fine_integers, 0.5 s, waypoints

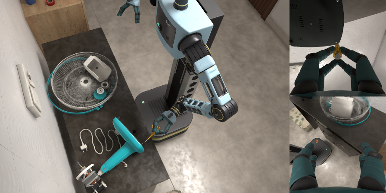R 158 -389 994, 49 41 -77, 63 -77 -1, 112, tips 19 -66 131, 19 66 131, -19 66 131, -19 -66 131. L 297 369 927, 92 38 -14, -39 91 -11, 7, tips 18 10 131, 19 -12 131, -19 -5 130, -19 5 130. Camera 596 772 2234, -22 -42 -88, -92 39 4
15814,-38927,99443,-25874,-9215,-9375,11170,1857,-6586,13115,1857,6573,13120,-1857,6574,13120,-1857,-6574,13120,29689,36919,92652,-4269,16644,2049,662,1785,1037,13075,1857,-1245,13081,-1857,-497,12977,-1857,465,13000

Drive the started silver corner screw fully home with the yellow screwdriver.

15796,-38946,99430,-25853,-9275,-9393,11170,1857,-6583,13116,1857,6567,13123,-1857,6567,13123,-1857,-6567,13122,29385,37073,91573,-13644,11307,-7193,0,1800,-1220,11813,2057,2255,10780,-1857,2490,10786,-1857,-2605,10713
